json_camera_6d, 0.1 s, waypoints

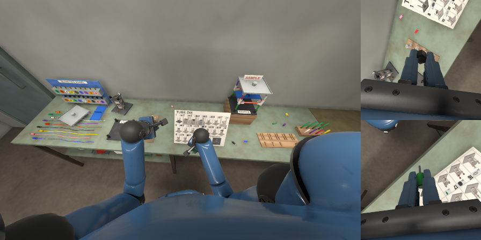R 89 191 760, -4 52 85, -81 -52 28, 13. L -128 30 617, 14 -4 99, 13 99 2, 16. Base. Camera 901, 0 -59 -81
{"right": {"position": [0.089, 0.191, 0.760], "rotation": [-0.591, 0.678, -0.436, -0.806, -0.521, 0.281], "gripper": 0.013}, "left": {"position": [-0.128, 0.030, 0.617], "rotation": [0.981, -0.128, -0.144, 0.132, 0.991, 0.022], "gripper": 0.016}, "base": [0.000, 0.000, 0.000]}

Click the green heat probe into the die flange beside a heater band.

{"right": {"position": [0.087, 0.190, 0.759], "rotation": [-0.580, 0.685, -0.440, -0.814, -0.508, 0.282], "gripper": 0.000}, "left": {"position": [-0.132, 0.031, 0.617], "rotation": [0.980, -0.130, -0.148, 0.135, 0.991, 0.022], "gripper": 0.007}, "base": [0.024, 0.098, 0.000]}
